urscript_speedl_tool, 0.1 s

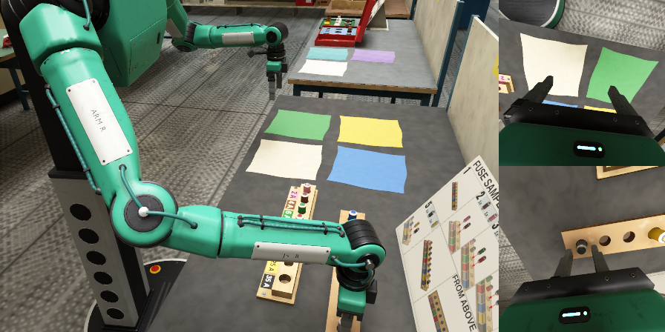R 180 691 488, -1 100 1, 26 -1 97, 37. L 85 533 1357, 1 100 0, 27 0 96, 110. Base. Camera 1555, -1 54 84, 100 3 0

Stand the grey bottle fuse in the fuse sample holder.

speedl(in_tool([-0.002, -0.003, 0.064, 0.00, 0.00, 0.00]), a=5) # right
rq_move(168) # right
speedl(in_tool([0.000, 0.000, 0.000, 0.00, 0.00, 0.00]), a=5) # left
rq_move(0) # left
set_base([0.000, 0.000, 0.00])
